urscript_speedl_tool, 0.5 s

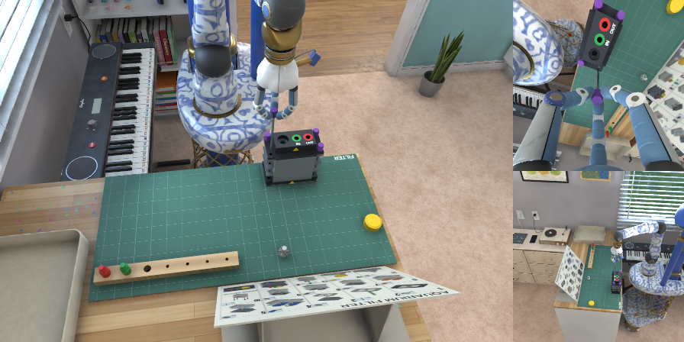R 52 581 596, -1 100 0, -1 0 -100, 12, tips 0 -16 146, 11 6 146, -12 7 146. Base. Camera 873, 2 81 59, 100 -2 0

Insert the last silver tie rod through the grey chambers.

speedl(in_tool([0.000, 0.005, 0.042, 0.02, 0.00, 0.02]), a=5)
rq_move(255)
set_thumb([0.000, 0.000, 0.000])
set_index([0.000, 0.000, 0.000])
set_middle([0.000, 0.000, 0.000])
set_base([0.000, 0.000, 0.000])
